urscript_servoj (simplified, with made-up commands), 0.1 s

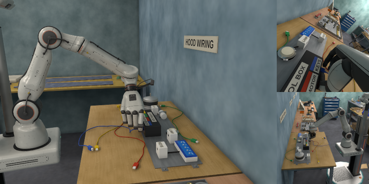R joints 2 16 107 -63 79 102, 571 -157 24, 9 -1 -100, -26 -96 -1, 12, tips 24 43 154, 24 91 156, 9 61 105, -14 56 93, -30 55 83. Torso joints 411. Base. Camera 251 -1172 483, 29 93 -24, 95 -30 -2
servoj([0.0394, 0.2826, 1.8691, -1.0934, 1.3835, 1.7806])
rq_move(233)
set_thumb([0.024, 0.043, 0.154])
set_index([0.024, 0.091, 0.156])
set_middle([0.009, 0.061, 0.105])
set_ring([-0.014, 0.056, 0.093])
set_little([-0.030, 0.055, 0.083])
set_torso([0.411])
set_base([0.000, 0.000, 0.0000])

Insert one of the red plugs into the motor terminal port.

servoj([0.0408, 0.2551, 1.8692, -1.0958, 1.4126, 1.7530])
rq_move(228)
set_thumb([0.024, 0.041, 0.154])
set_index([0.024, 0.093, 0.156])
set_middle([0.009, 0.062, 0.105])
set_ring([-0.014, 0.057, 0.093])
set_little([-0.030, 0.055, 0.084])
